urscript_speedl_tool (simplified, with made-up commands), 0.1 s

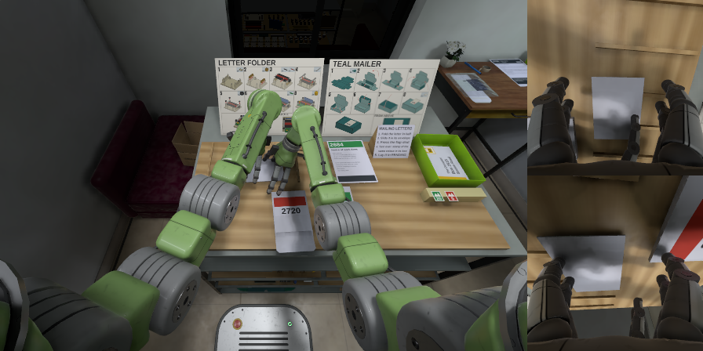R 29 670 475, -37 93 -9, 10 -5 -99, 126, tips 17 -79 145, 18 74 146, -18 74 147, -18 -74 146. L -51 638 504, -21 98 -2, -6 1 100, 126, tips 18 74 146, 18 -74 147, -18 -74 146, -18 74 147. Base. Head 0 55. Camera 718, 0 82 57, 100 0 0

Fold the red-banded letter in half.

right: speedl(in_tool([-0.015, -0.025, -0.050, 0.00, 0.00, 0.00]), a=5)
right: rq_move(0)
right: set_thumb([0.006, 0.012, 0.002])
right: set_index([0.000, 0.000, 0.000])
right: set_middle([0.000, 0.000, 0.000])
right: set_ring([0.000, 0.000, 0.000])
left: speedl(in_tool([-0.001, 0.005, 0.003, 0.00, 0.00, 0.00]), a=5)
left: rq_move(0)
left: set_thumb([0.000, 0.000, 0.000])
left: set_index([0.000, 0.000, 0.000])
left: set_middle([0.000, 0.000, 0.000])
left: set_ring([0.000, 0.000, 0.000])
set_base([0.000, 0.000, 0.00])
set_head([0.00, 0.00])
